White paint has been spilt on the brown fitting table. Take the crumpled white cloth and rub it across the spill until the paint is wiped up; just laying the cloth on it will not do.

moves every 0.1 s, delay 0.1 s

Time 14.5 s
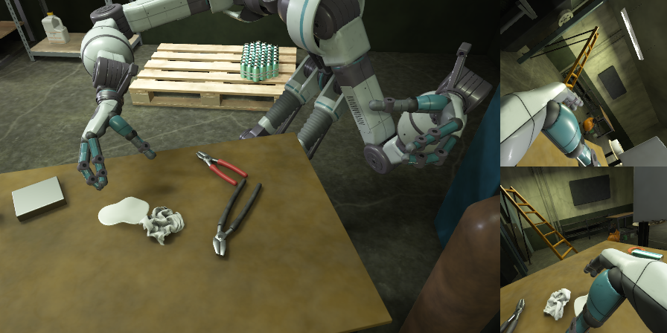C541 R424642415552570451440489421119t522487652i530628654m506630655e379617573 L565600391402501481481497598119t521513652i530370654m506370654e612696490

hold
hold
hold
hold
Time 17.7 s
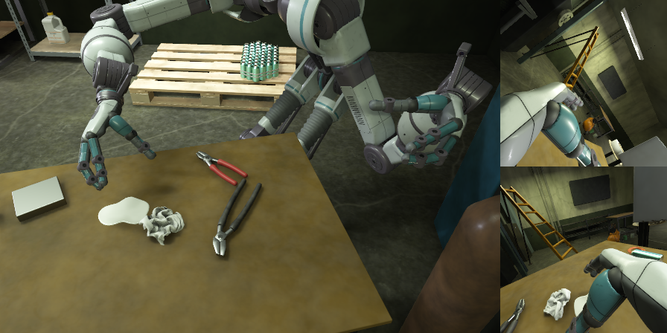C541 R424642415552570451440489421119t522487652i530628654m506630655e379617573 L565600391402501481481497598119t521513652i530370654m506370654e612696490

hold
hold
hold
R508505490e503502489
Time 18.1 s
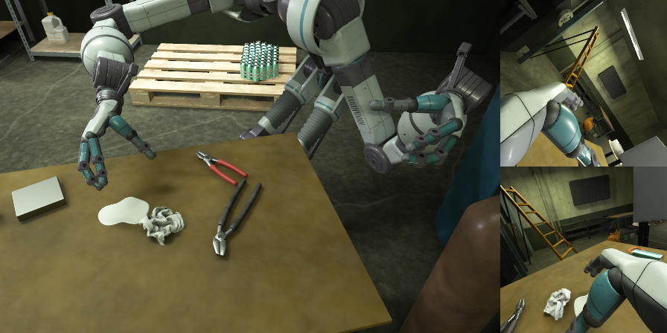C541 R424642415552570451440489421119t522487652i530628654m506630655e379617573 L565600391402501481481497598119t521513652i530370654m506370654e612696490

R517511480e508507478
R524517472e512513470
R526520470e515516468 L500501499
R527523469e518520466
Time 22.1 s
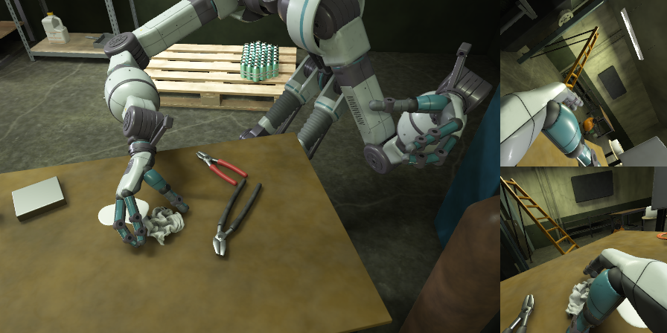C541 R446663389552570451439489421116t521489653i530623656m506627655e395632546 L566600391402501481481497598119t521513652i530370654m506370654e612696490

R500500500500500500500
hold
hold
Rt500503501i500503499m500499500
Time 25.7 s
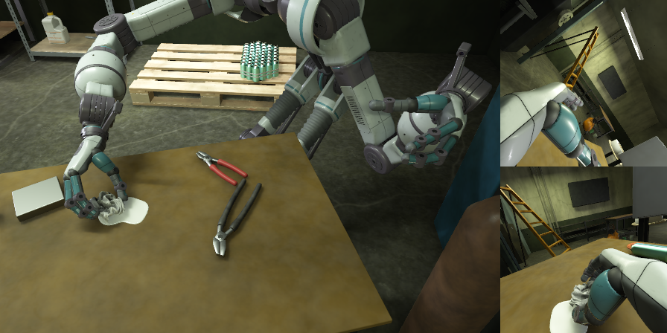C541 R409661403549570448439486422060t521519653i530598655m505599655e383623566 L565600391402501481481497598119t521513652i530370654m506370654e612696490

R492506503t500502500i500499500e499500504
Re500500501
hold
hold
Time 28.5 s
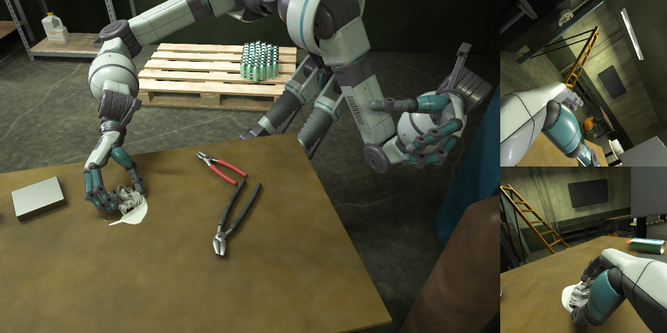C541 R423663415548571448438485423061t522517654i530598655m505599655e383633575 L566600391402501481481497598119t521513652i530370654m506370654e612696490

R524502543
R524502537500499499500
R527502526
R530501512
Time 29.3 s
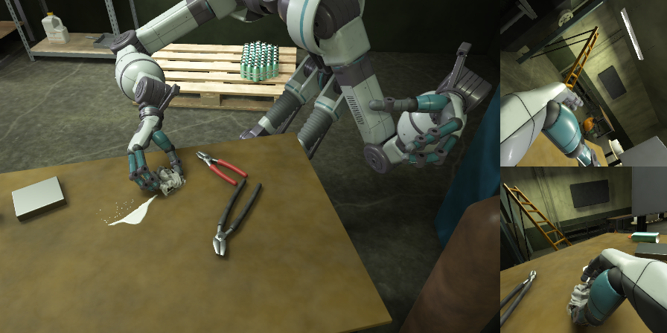C541 R443663427549570448439485423061t522517654i530598655m505599655e386644582 L565600391402501481481497598119t521513652i530370654m506370654e612696490

R495502453
R485502451
R477501452
R469501456
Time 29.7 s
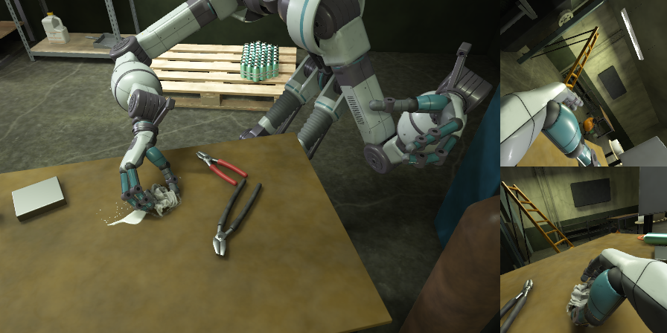C541 R441663408549570448439485422062t523516654i530598655m505599655e391644567 L566600391402501481481497598119t521513652i530370654m506370654e612696490

R463501460
R460501463
R460501464
R462501463
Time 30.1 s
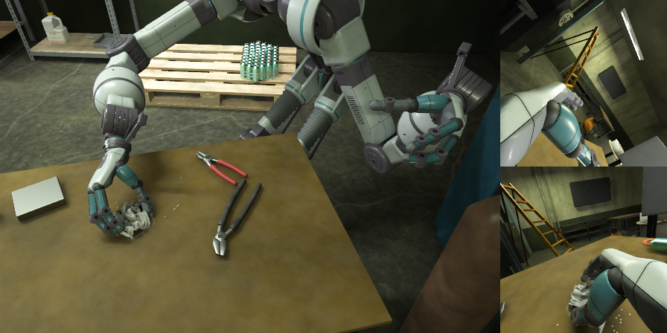C541 R424663390549570448439485422062t523516654i530598655m505599655e393636552 L566600391402501481481497598119t521513652i530370654m506370654e612696490

R464501461
R466501460
R467501462
R467501471
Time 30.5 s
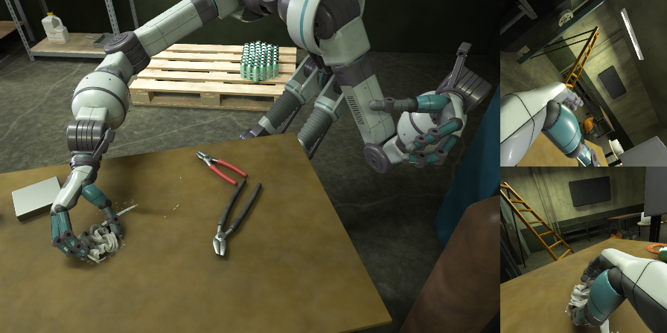C541 R412663376549570448439485422062t522516654i530598655m505599655e397630541 L565600391402501481481497598119t521513652i530370654m506370654e612696490

R468501484
R470501500
R473501514
R481501524
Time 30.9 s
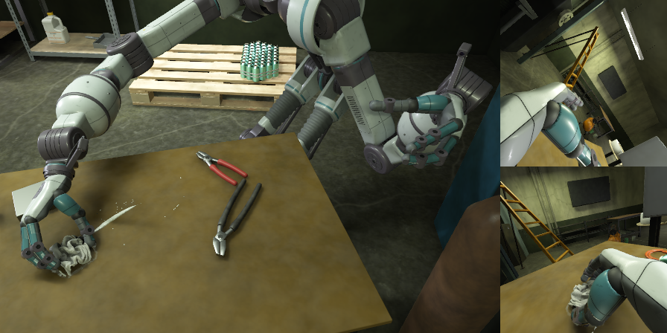C541 R400663371549570448439485422062t523516654i530598655m505599655e402627533 L566600391402501481481497598119t521513652i530370654m506370654e612696490

R493502529
R509502531
R526501532
R538501532
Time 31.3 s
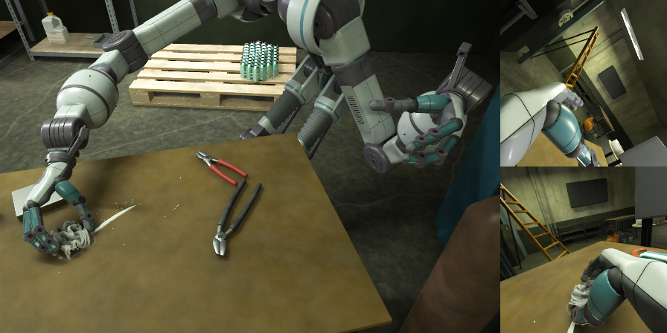C541 R398663382548570447438484423061t523517654i530598655m505600655e395629544 L566600391402501481481497598119t521513652i530370654m506370654e612696490

R545502530
R546502530
R546502530
R544501533
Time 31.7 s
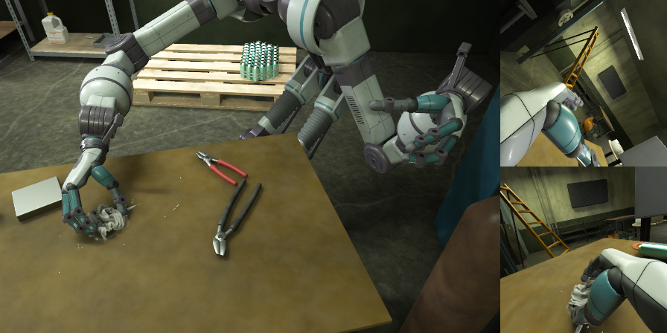C541 R415663395548570447438484423061t523517654i530598655m505600655e391637557 L566600391402501481481497598119t521513652i530370654m506370654e612696490

R541501536
R536501540
R530501544
R522501548
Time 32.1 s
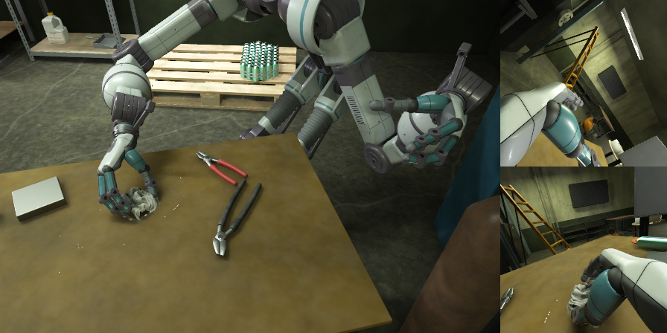C541 R430663410548570447438484423061t523518654i530598655m505600655e392647568 L566600391402501481481497598119t521513652i530370654m506370654e612696490

R515502551
R508502548
R503501543
R500501534
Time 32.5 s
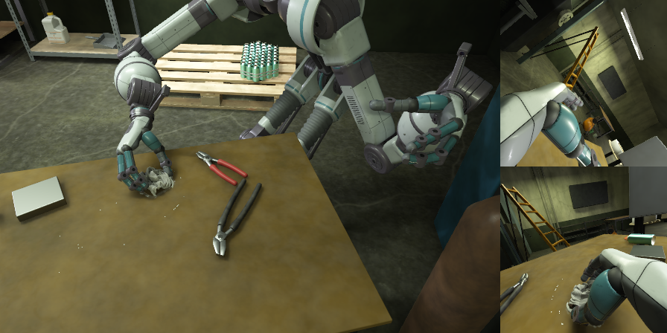C541 R435664430548570447438484423061t523518654i530598655m505600655e390653585 L566600391402501481481497598119t521513652i530370654m506370654e612696490

R499501525
R500501515
R500501507
R501501503
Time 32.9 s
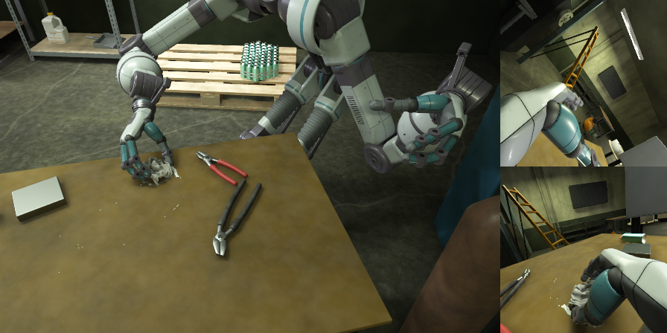C541 R434664439548570447438484423061t523518654i530598655m506600655e389653595 L566600391402501481481497598119t521513652i530370654m506370654e612696490

hold
hold
hold
hold
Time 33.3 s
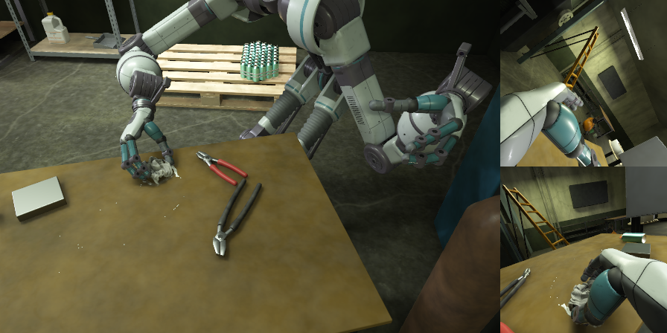C541 R434664439548570448439484423061t523518654i530598655m506600655e389653596 L565600391402501481481497598119t521513652i530370654m506370654e612696490

hold
hold
hold
R500501495
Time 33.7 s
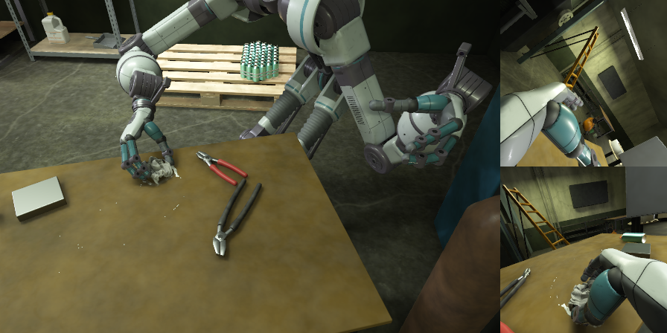C541 R434664439548570448439484423061t523518654i530598655m506600655e389653596 L566600391402501481481497598119t521513652i530370654m506370654e612696490

R500501487
R496501477
R489501469
R481501469
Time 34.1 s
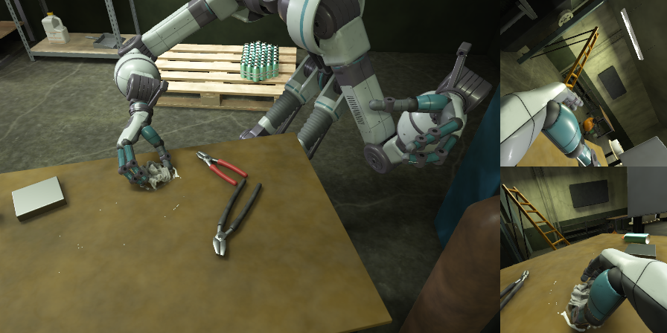C541 R433664432549570448439485422061t523516654i530598655m505599655e389652591 L566600391402501481481497598119t521513652i530370654m506370654e612696490

R475501473
R471501483
R469501495
R471501508
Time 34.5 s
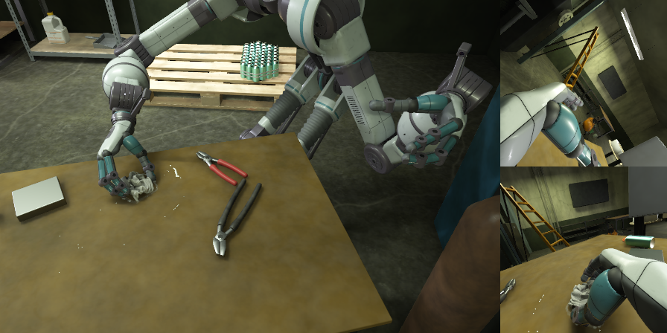C541 R421663423549570448439485422062t523516654i530598655m506599655e388648584 L566600391402501481481497598119t521513652i530370654m506370654e612696490

R475501519
R483500527
R493500533
R506500536
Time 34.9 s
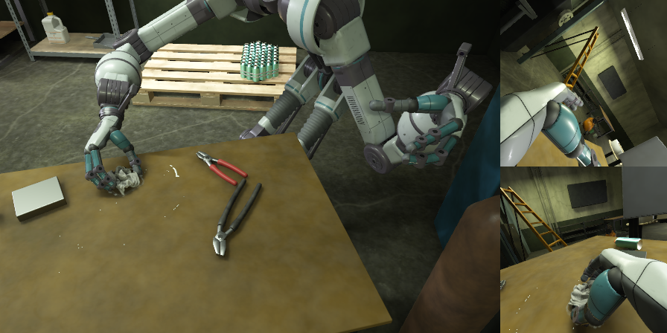C541 R413663431548570448439485423062t523517654i530598655m506599655e386646591 L566600391402501481481497598119t521513652i530370654m506370654e612696490

R518501536
R530500532
R539500525
R544500514
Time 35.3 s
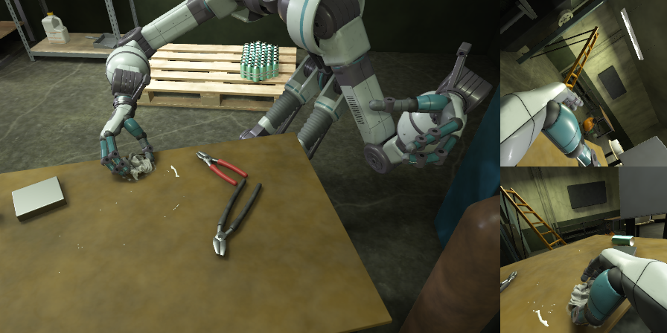C541 R424663446548570447438484423061t523517654i530598655m505599655e388651605 L566600391402501481481497598119t521513652i530370654m506370654e612696490

R546500503
R545500491
R542501480
R537501470
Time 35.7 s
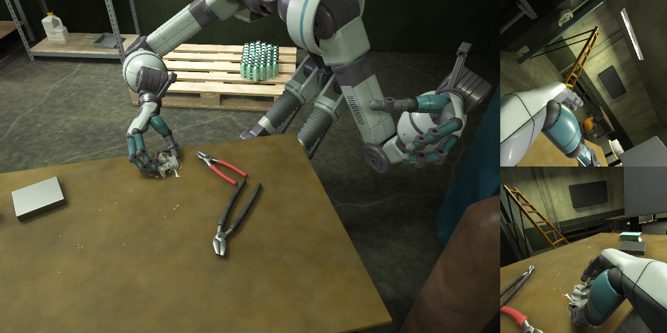C541 R439663445548570448438485423061t522517654i530598655m505599655e392658601 L565600391402501481481497598119t521513652i530370654m506370654e612696490

R532501464
R527501460
R522501458
R515501455
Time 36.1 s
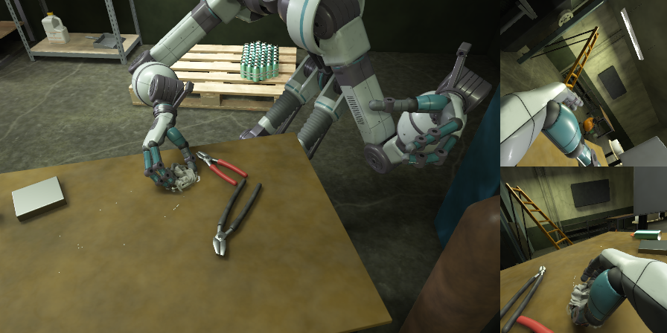C541 R453664427549570448439485422061t522517654i530598655m505599655e400665578 L566600391402501481481497598119t521513652i530370654m506370654e612696490

R508501453
R499501453
R490501454
R481501456
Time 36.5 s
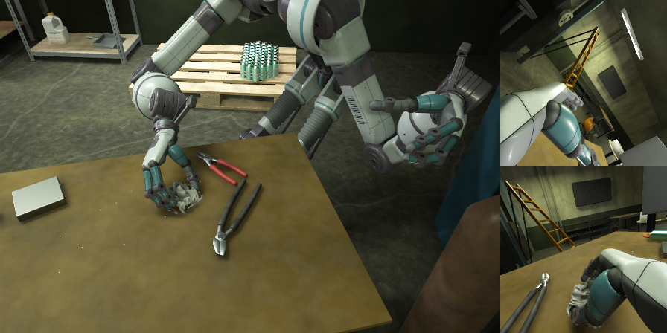C541 R454664408549570449439485422062t523516654i530598655m505599655e406664561 L566600391402501481481497598119t521513652i530370654m506370654e612696490

R474501459
R469501463
R465501467
R462501470
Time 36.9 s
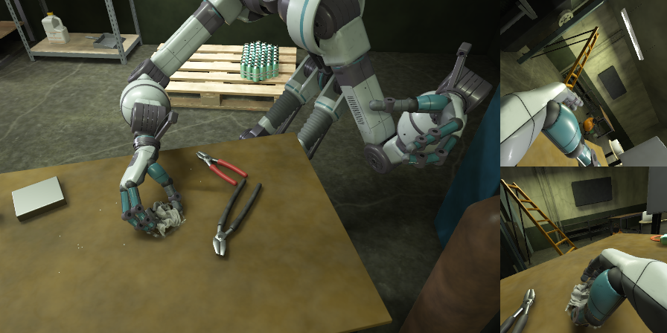C541 R444664394549570449439485422062t523516654i530598655m505599655e407659553 L566600391402501481481497598119t521513652i530370654m506370654e612696490

R459501472
R458501474
R456501476
R455501478
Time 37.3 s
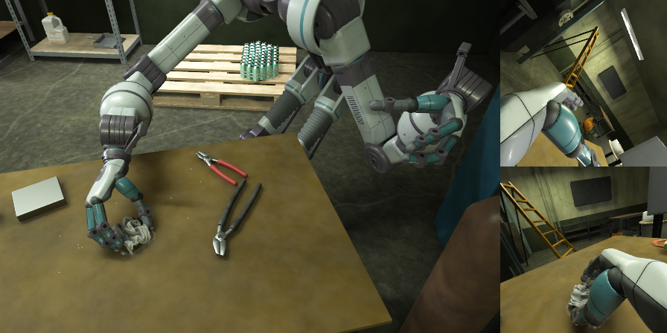C541 R426664381549570448439485422062t523516654i530598655m505599655e406650543 L566600391402501481481497598119t521513652i530370654m506370654e612696490

R455501479
R455501481
R456501482
R460501484
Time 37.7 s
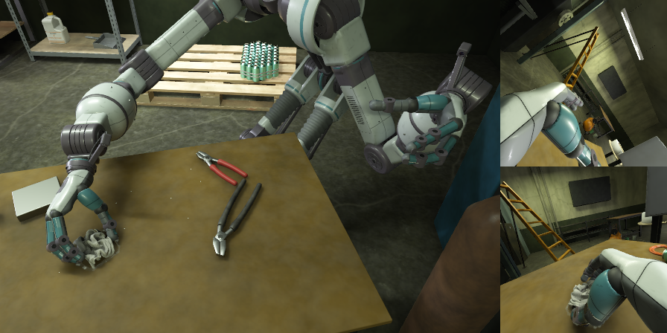C541 R408663373549570448439485422062t523516654i530598655m505599655e407642535 L566600391402501481481497598119t521513652i530370654m506370654e612696490

R466501487
R474501490
R481501493
R488501496
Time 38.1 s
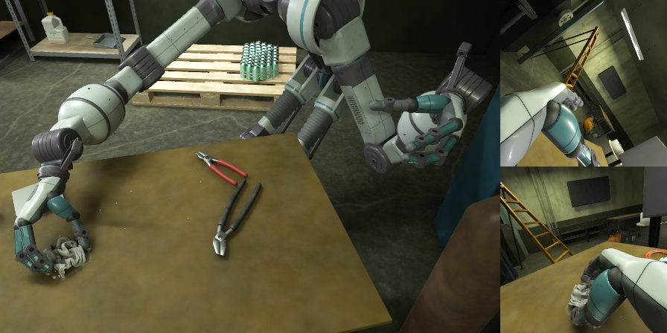C541 R397663368549570448439485422062t523516654i530598655m505599655e410638530 L566600391402501481481497598119t521513652i530370654m506370654e612696490

R494501498
hold
hold
hold
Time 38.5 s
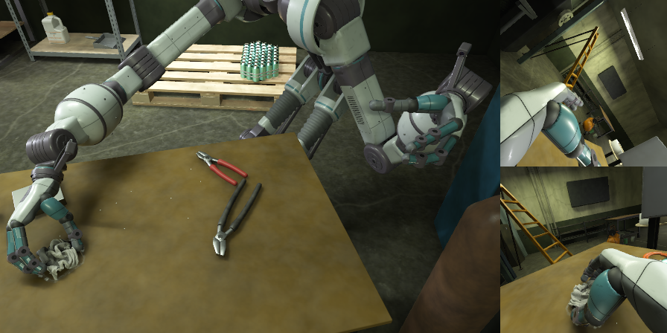C541 R395663368549570448439485422062t523516654i530598655m505599655e411637528 L566600391402501481481497598119t521513652i530370654m506370654e612696490

hold
hold
hold
R500500500t499503500m500498500
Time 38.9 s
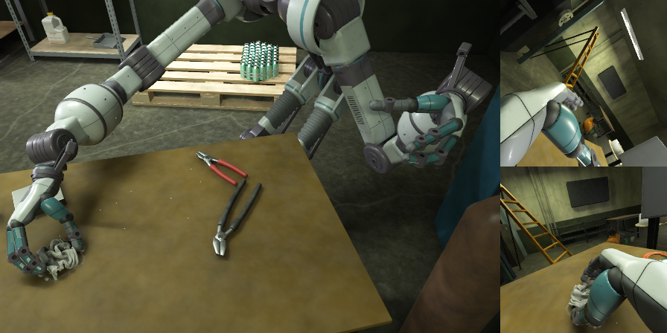C541 R395663368549570448439485422062t523516654i530598655m505599655e411637528 L566600391402501481481497598119t521513652i530370654m506370654e612696490

R500501500t500501500i500499500m500499500
Rt500499500i500501500m500501500
R501501500
Rt500499500i500502500m500501500
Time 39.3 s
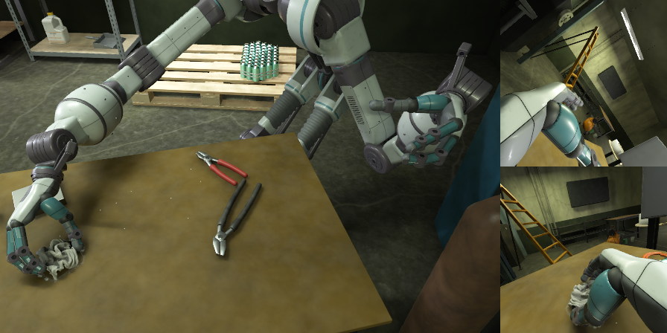C541 R395663368549570448439485423064t523515654i530599655m505600655e411637528 L566600391402501481481497598119t521513652i530370654m506370654e612696490

Rt500498500m500501500
Rt500496500i500504500m500503500
Rt499492500i500507500m500508500
Rt498487499i500510500m500510499
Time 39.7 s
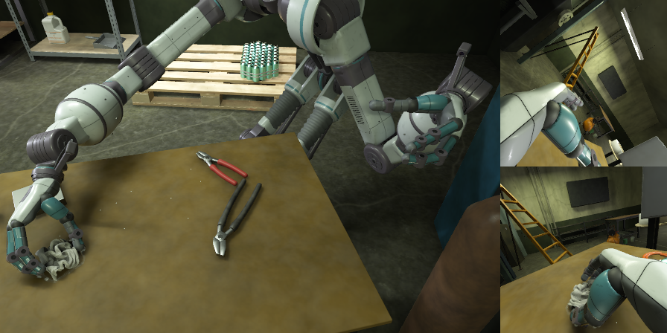C541 R395664368549570448439485423070t524513654i530603655m505604655e411637528 L566600391402501481481497598119t521513652i530370654m506370654e612696490

Rt497483499i500511500m500510500
Rt496481498i500511500m500510500
Rt496480497i500511500m500510500
Rt495480496i500511500m500511500
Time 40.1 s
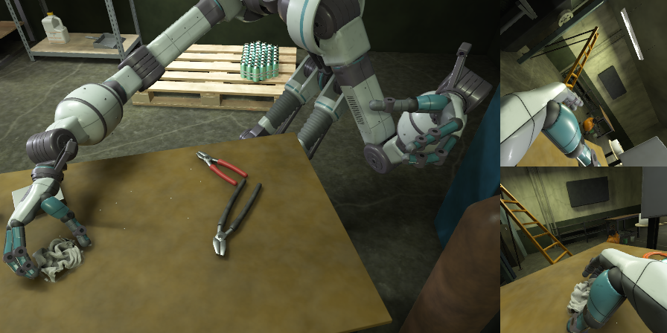C541 R395663368549570448439485423102t523494653i530617655m505617655e411636528 L566600391402501481481497598119t521513652i530370654m506370654e612696490

Rt495484496i499508500
Rt496490496
Rt496497498
Rt497501499
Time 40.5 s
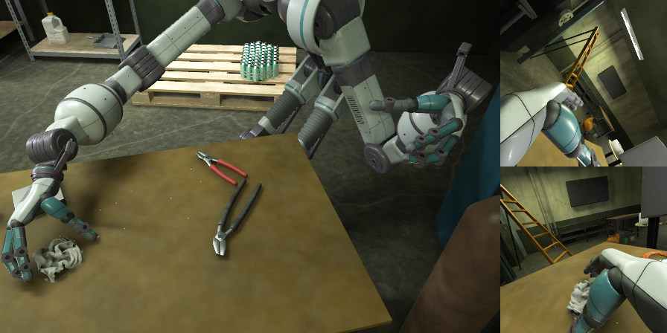C541 R395663368549570448438485423119t522480649i530625655m505624655e411636528 L566600391402501481481497598119t521513652i530370654m506370654e612696490

Rt497504501
Rt497508502
R500501499t497511504
Rt497513504
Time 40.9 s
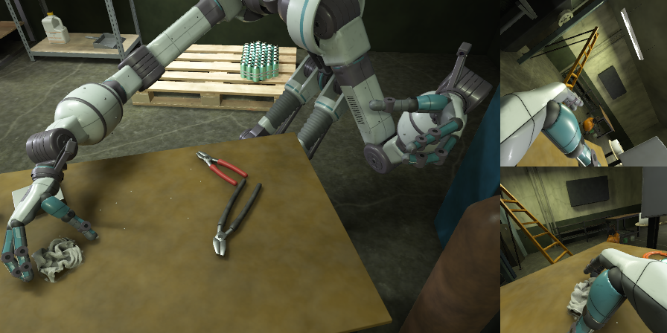C541 R395663368549570448439486422119t521484650i529625655m505625655e411636528 L566600391402501481481497598119t521513652i530370654m506370654e612696490

R500501499t497512503
R499501500t498511502
hold
R499500500t497503500
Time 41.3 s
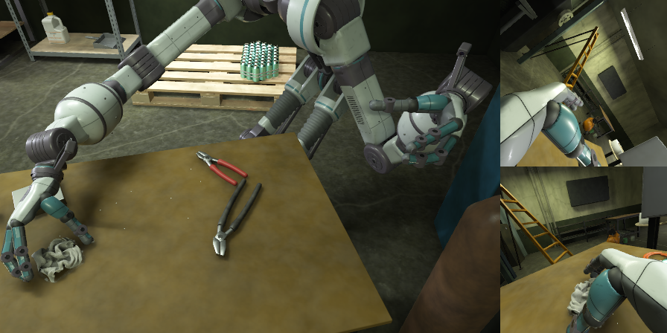C541 R395663368549570448439486422110t521494653i529625655m505625655e411636528 L566600391402501481481497598119t521513652i530370654m506370654e612696490

R498493502
R495484504t498500500
R492472509t501497501
R489463512t502495500
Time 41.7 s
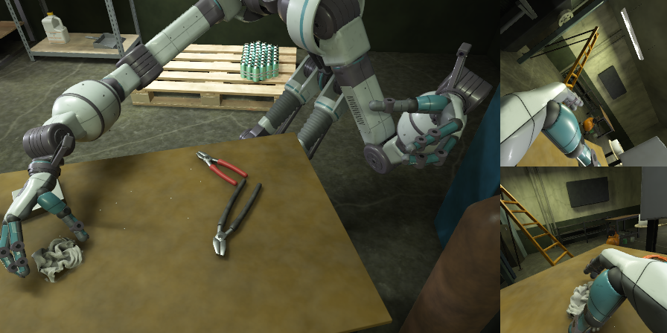C541 R394659369549570448439485422109t519496653i529625655m505625655e409635529 L565600391402501481481497598119t521513652i530370654m506370654e612696490

R486458515
R486458516e482482514
R484461518t501499500e482482515
R484462518e484483513
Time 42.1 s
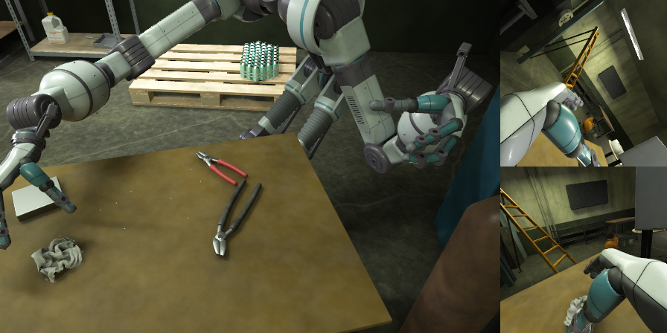C541 R388642375548570448438485423113t521491653i529625655m505625655e403630534 L566600391402501481481497598119t521513652i530370654m506370654e612696490

R485469516e487487511
R488476512
R494487506
R498495502
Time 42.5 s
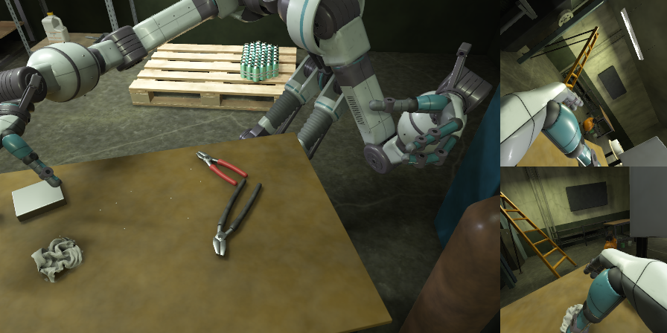C541 R383629381549570448439485423114t521491653i529625655m505625655e397624539 L566600391402501481481497598119t521513652i530370654m506370654e612696490

hold
hold
hold
R500500500
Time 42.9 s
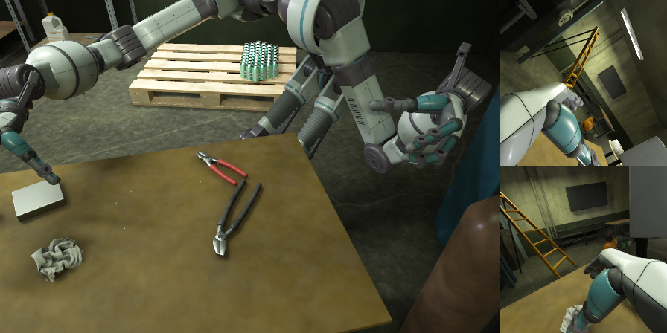C541 R382629381549570448439485423114t521491653i529625655m505625655e396624539 L565600391402501481481497598119t521513652i530370654m506370654e612696490

hold
hold
hold
hold
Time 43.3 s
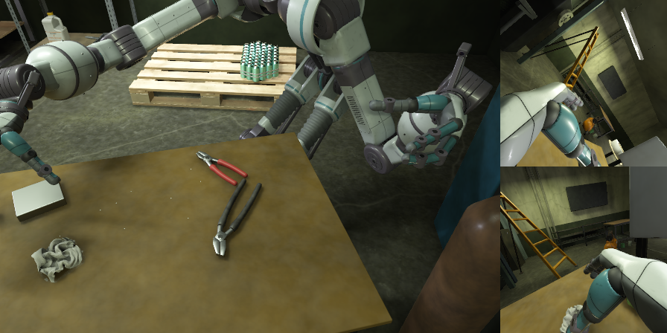C541 R382629381549570448439485422114t521491653i529625655m505625655e396624539 L566600391402501481481497598119t521513652i530370654m506370654e612696490

hold
hold
hold
hold
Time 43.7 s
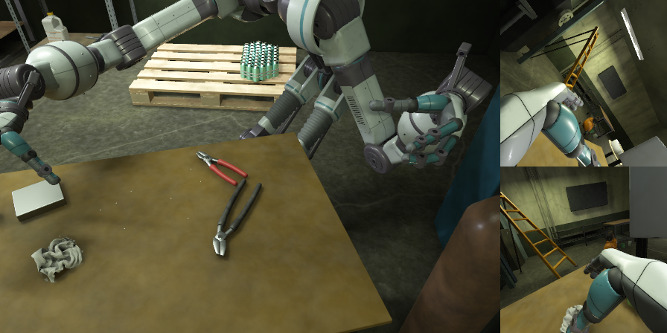C541 R382629381549570448439485422114t521491653i529625655m505625655e396624539 L566600391402501481481497598119t521513652i530370654m506370654e612696490

hold
hold
hold
hold
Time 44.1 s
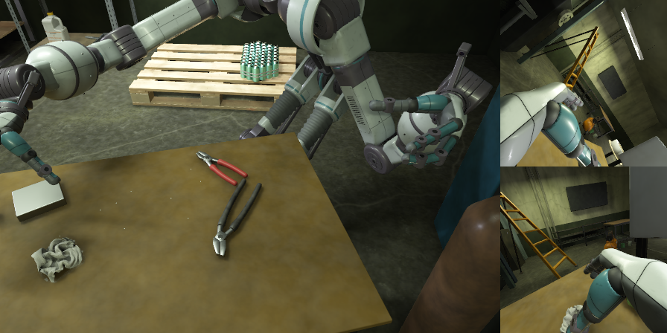C541 R382629381549570448439485422114t521491653i529625655m505625655e396624539 L566600391402501481481497598119t521513652i530370654m506370654e612696490

done
